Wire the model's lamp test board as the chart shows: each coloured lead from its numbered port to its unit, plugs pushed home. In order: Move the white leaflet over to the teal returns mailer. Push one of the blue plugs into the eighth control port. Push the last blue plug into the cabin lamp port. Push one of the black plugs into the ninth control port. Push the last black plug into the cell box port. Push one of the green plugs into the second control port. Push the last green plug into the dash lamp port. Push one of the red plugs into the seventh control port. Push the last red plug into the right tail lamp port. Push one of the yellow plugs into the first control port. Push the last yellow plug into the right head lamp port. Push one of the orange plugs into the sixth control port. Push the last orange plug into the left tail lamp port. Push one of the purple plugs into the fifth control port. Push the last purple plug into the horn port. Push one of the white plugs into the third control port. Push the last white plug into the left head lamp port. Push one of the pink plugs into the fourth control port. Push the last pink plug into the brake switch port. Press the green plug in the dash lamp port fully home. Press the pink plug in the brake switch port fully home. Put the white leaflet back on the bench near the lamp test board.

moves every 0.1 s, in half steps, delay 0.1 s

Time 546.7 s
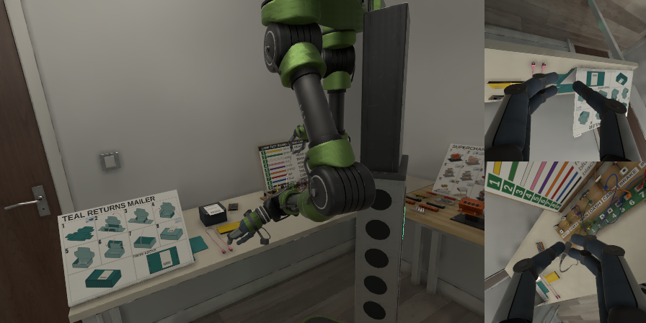C514 R568577612462589525588543481005t500491645i512517647m488511645e594565514 L480621452439572534432476431021t500520645i512482646m488481647e542549368

hold
hold
hold
hold
hold
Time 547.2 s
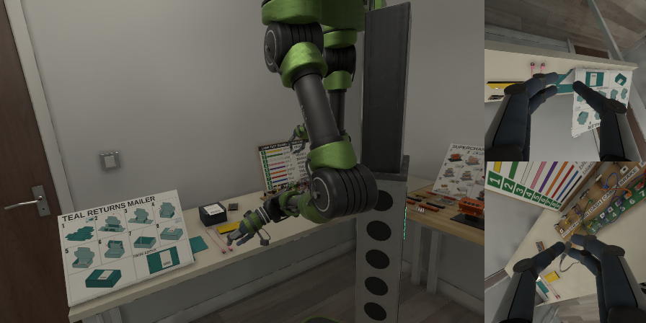C514 R568577612462589525588543481005t500491645i512517647m488511645e594565514 L480621451439572534432476430021t500520645i512482646m488481647e543549368

hold
hold
hold
hold
hold
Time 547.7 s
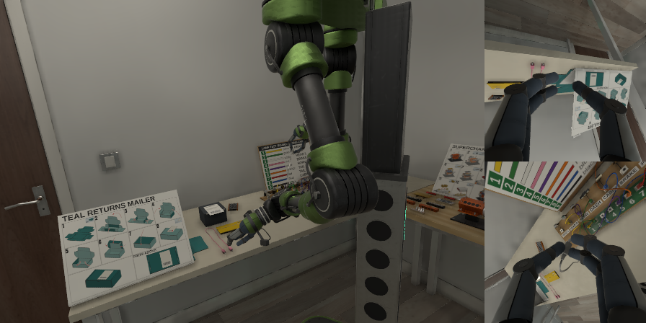C514 R568577611462589525588543481005t500491645i512517647m488511645e594565514 L480621451439572534432476430021t500520645i512482646m488481647e543549368

R511528507493510506500
R520556513486522510500
R527578515482532516500
R528584517480536516500
R525584515478536517500
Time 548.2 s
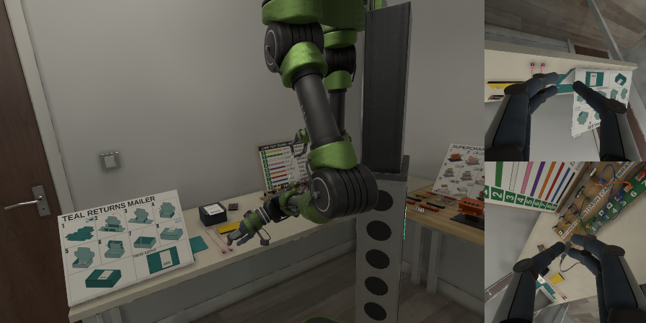C514 R570585613459588523583546468005t500491645i512517647m488511645e594565513 L480621451439572534432476430021t500520645i512482646m488481647e543549368

R523582514478536517500
R522578510478538517500
R519576509478538517500
R519572507478538517500
R519570507480538516500
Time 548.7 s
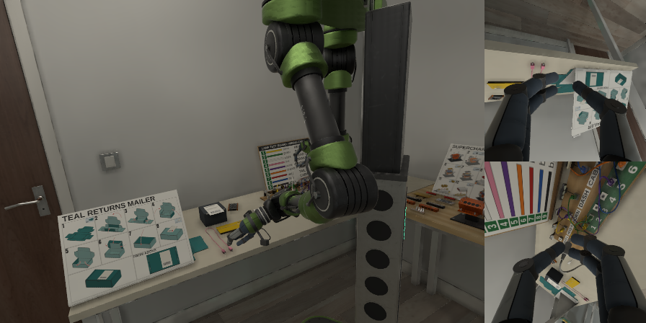C514 R575601616454587520566548442005t500491645i512517647m488511645e594565511 L480621451439572534432476430021t500520645i512482646m488481647e543549368

R519566507480538516500
R518564505480538516500
R520562504480538516500
R520560503480538516500
R520556503480536516500
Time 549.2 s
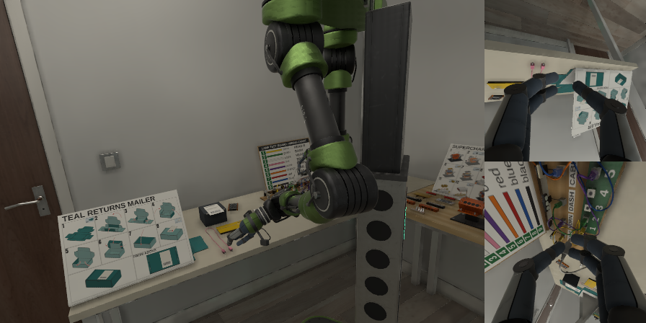C514 R578614617449584520543545421005t500491645i512517647m488511645e593565509 L480621451439572534432476430021t500520645i512482646m488481647e543549368

R517556501480534518500
R513564500485526513500
R508576500
R504574501
R502562499
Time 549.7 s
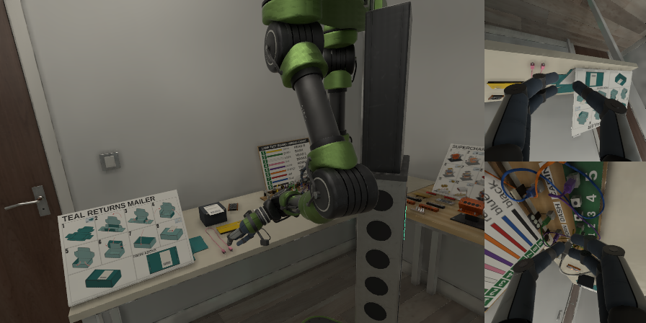C514 R581626618445581521524539411005t500491645i512517647m488511645e593565510 L480621451439572534432476430021t500520645i512482646m488481647e543549368

R502540499
hold
hold
hold
hold
R497512503501498502500
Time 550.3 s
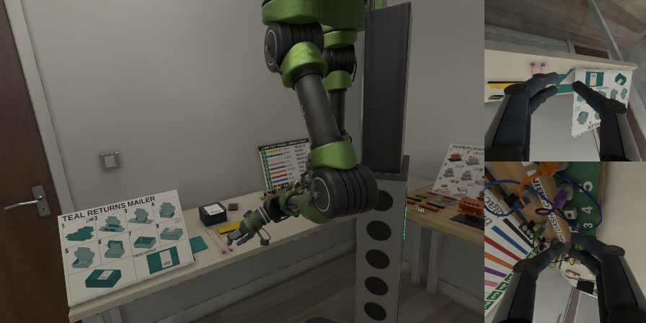C514 R581633618446581521523538411005t500491645i512517647m488511645e594565512 L480621451439572534432476430021t500520645i512482646m488481647e543549368

R495524506499498504500
R495530506
R497526503
R500518500501500502500
R502510499
